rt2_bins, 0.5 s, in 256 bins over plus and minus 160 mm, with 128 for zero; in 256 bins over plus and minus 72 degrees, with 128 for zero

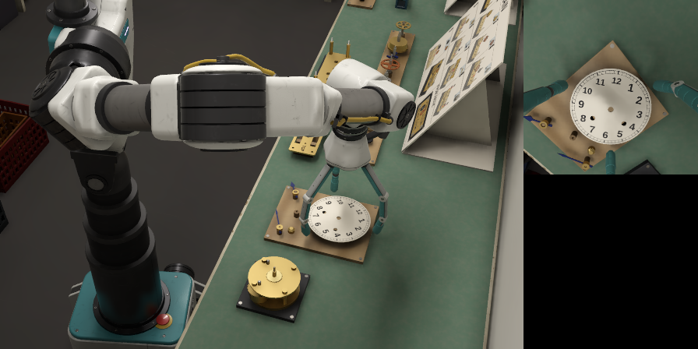R 492 -149 37, -1 -1 -100, 11 -99 1, 135, tips 0 -74 199, 64 37 200, -64 37 200. Camera 407 -1067 983, -5 73 -68, 100 7 0

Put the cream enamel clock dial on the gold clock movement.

0 128 128 121 128 128 128 58 128 129 128 127 128 128 129 128 128
